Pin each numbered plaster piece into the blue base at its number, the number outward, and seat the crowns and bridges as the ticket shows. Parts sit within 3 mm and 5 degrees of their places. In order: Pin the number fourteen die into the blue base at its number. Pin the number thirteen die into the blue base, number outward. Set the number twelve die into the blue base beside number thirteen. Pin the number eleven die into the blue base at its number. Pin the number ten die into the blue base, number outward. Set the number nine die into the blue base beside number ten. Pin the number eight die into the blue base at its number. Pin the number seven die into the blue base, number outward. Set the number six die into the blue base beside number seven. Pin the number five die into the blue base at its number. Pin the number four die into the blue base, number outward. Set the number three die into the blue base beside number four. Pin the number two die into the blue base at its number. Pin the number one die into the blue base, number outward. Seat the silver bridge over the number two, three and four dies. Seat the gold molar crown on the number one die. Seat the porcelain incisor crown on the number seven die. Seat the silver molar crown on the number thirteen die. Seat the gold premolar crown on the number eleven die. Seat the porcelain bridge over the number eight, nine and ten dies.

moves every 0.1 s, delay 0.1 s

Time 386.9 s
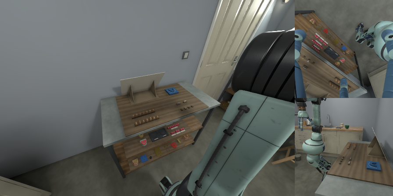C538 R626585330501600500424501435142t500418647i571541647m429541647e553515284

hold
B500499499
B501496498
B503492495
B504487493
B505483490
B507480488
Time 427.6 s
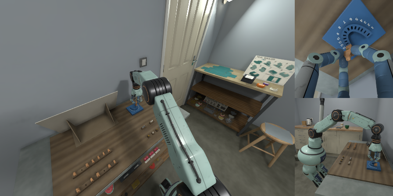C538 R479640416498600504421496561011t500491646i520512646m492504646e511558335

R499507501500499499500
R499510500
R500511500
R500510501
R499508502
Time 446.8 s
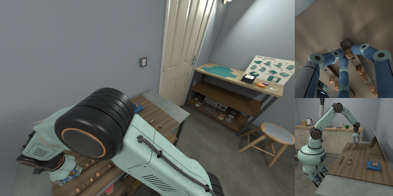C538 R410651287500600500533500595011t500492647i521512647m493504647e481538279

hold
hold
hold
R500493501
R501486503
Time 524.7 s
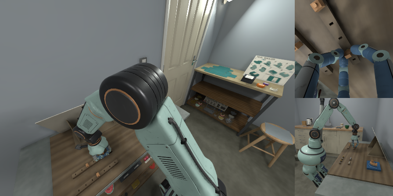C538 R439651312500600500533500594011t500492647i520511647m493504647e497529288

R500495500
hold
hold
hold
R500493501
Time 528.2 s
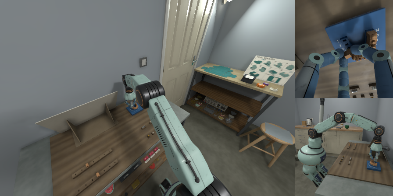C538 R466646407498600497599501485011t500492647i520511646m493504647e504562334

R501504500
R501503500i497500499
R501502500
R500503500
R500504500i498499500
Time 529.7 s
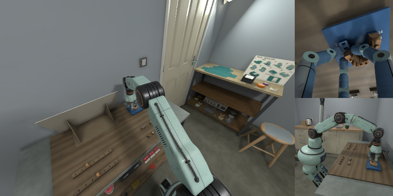C538 R466650407498600497599501485024t500481647i521512647m485508647e504563334

hold
hold
R500494500
R500487499
R501482497500499500500
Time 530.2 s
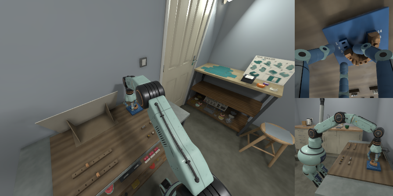C538 R466648407498600497599502485040t500472646i524514647m476514647e504563334

R502480493500497500500
R505486481500494500500
R508494467500490500500
R507497452500485500500
R503498442501481500500
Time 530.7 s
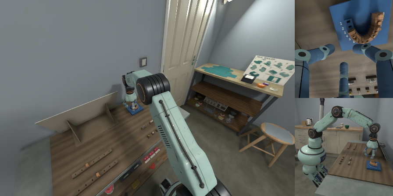C538 R469641396498600497600502497040t500472646i524514647m476514647e506551327

R497499437501480500500
R493499436500480500500
R490499436499479500500
R487499436499479500500
R484500438500480500500
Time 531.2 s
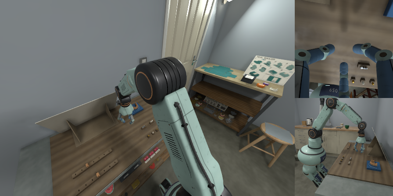C538 R466641362499600499593502536040t500472646i524514647m476514647e509531306

R483500438500480500500
R482500438499480500500
R480500439499480500500
R478500439500479500500
R478500440500480500500
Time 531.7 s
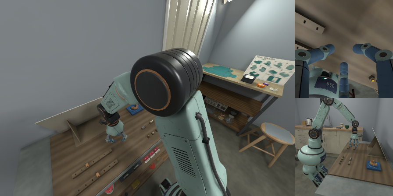C538 R456641327499600500573501569040t500472646i524514647m476514647e510523290

R477499441499480500500
R477500442499480500500
R477501444499481500500
R479503451499484500500
R484510464499488500500
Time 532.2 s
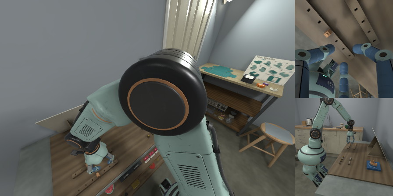C538 R444641296500600501543499591040t500472646i524514647m476514647e508521281

R490517478499492500500
R494520490
R498522497
R500518500
R500513500
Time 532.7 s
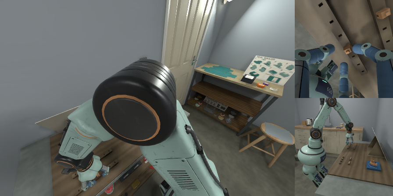C538 R440651287500600500533500594040t500472646i524514647m476514647e500525279

R500507500
hold
hold
Rt500504500i496498500m505497500
hold
Rt500504500i496497500m505497500
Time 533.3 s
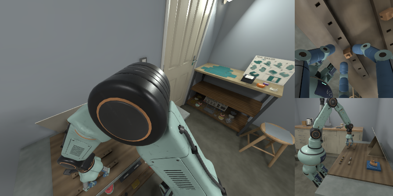C538 R440653287500600500533500594036t500474646i522513647m478513647e498526280

Rt500504500i496497500m505497500
Rt500504500i499500500m505497500
Rt500504501m505497500
Rt500504500m505497499
Rt500505500m505497500
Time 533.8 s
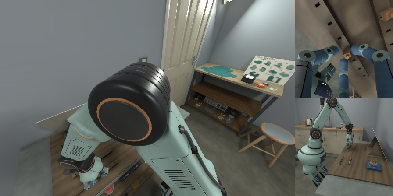C538 R440653287500600500534500594024t500480647i520512647m485509647e498526280

Rt500506500m505497500
Rt500505500m504497500
Rt500505500m505497500
Rt500505500m505497500
Rt500505500m503499500
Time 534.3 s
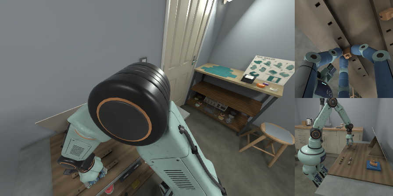C538 R440653287500600500533500594014t500488647i520512647m491505647e498526280

Rt500505500m500500499
Rt500501499i498498499m503499498
hold
hold
hold
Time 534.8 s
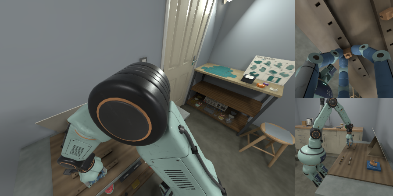C538 R440653287500600500534500594012t500491647i520512647m492504647e498526280

hold
R499498500
R499496500
R500494500
R500493500
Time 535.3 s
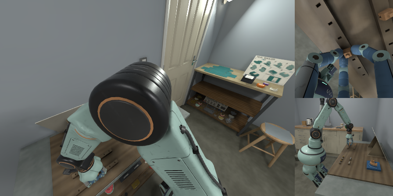C538 R440652287500600500534500594011t500491646i521512647m493503647e498526279

R500494500
R500495500
R500497500
hold
hold
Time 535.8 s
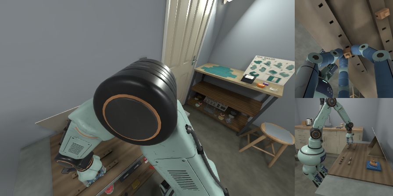C538 R440649287500600500533500594011t500491646i521512647m493503647e500525279

R500493500
R501486502
R505481510500503500500
R509480519500506500500
R515485533500511500500
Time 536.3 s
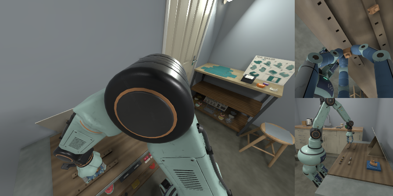C538 R442643290500600500537500593011t500491646i521512647m493503647e504523279

R520493546501515500500
R524498554501517501500
R525499557500519501500
R525500560500520500500
R523501560501519500500
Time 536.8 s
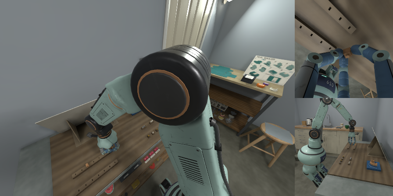C538 R453640317498600499563502578011t500491646i521512647m493503647e512521284

R522501561501519500500
R521500562501519500500
R520501563501519500500
R518501563501520500500
R515501565501520501500
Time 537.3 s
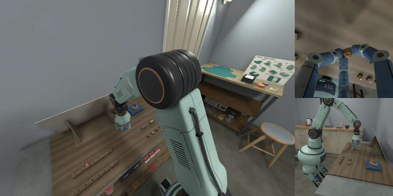C538 R465640351497600500587502550011t500491646i521512647m493503647e512525296

R512501564501519501500
R509501563501519500500
R505501565500520500500
R499501565500519501500
R494502563501518501500
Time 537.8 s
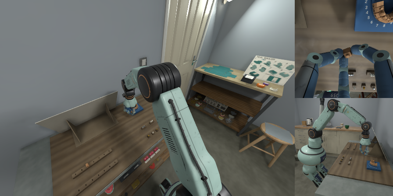C538 R470640386496600500599504515011t500491646i521512647m493503647e510537315

R489502552501516501500
R486501538501512501500
R488500524501508500500
R493501511501504500500
R497500504
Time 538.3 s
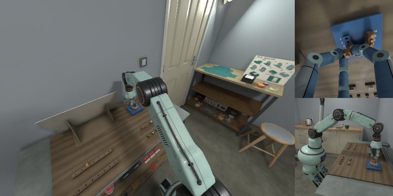C538 R465640408495600501600505492011t500491646i521512647m493503647e505557331

hold
hold
hold
R500504500500500499500
R500507500
R500510500501500499500
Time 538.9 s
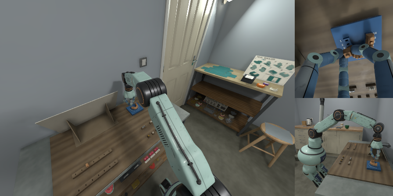C538 R464641409495600502600505491011t500491646i521512647m493503647e505558332

R500510499
R501509499
R501508499i497499499
R501506499
R501504499
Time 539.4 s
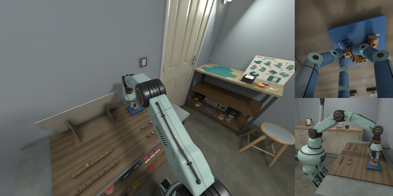C538 R465646408496600503600504491011t500491646i521512647m493503647e504559332

R501503499
R500503500i498498499
R500503500
R500503500
R500504500
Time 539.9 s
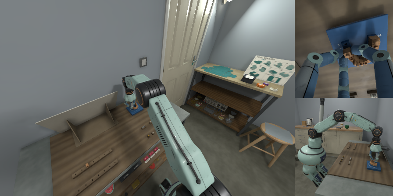C538 R465648408496600503600504491011t500491646i520512647m493503647e504559332

R500505500
hold
hold
hold
Ri499499500m501500500
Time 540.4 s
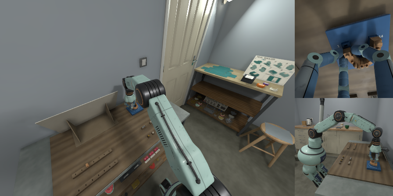C538 R465649408496600503600504491011t500490646i520511647m493503647e504560332

R500501500t500501500i499500500m500499500
Rt500498500i502501500m498501500
Rt500495500i504502500m496502500
Rt500486500i510505500m487508500
Rt500484500i510506500m484510500
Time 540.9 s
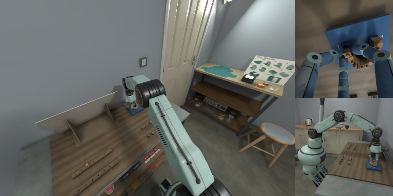C538 R465649408496600503600504491015t500488646i522513647m491504647e504560332

Ri505503500
Ri498499500m493505500
R500498500t500498500i494497500
R500492500
R500486500
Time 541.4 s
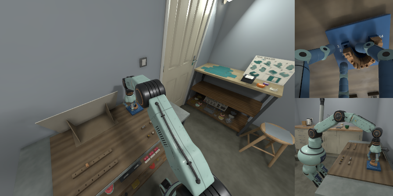C538 R465649408496600503600504491042t500472646i528516647m476514647e504560332

R502482497499499500500
R505482491499497500500
R511488479500493500500
R515494465500489499500
R514498450500485499500
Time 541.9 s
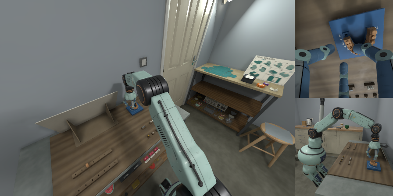C538 R468641403496600502600504497040t500472647i525514647m475514647e507552328

R508499441500482499500
R500499436500481499500
R492499435500480499500
R484499438499480499500
R477500438499480498500
